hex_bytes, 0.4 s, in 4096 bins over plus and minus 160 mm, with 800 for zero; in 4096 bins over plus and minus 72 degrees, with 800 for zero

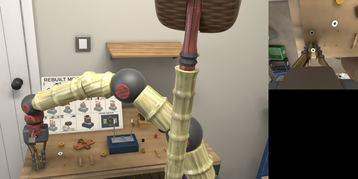R -367 731 879, 0 100 0, 97 0 22, 12. Base. Camera 766, 2 39 92, 100 -5 0

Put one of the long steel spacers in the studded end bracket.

8FCB465D5800800800F25800800800
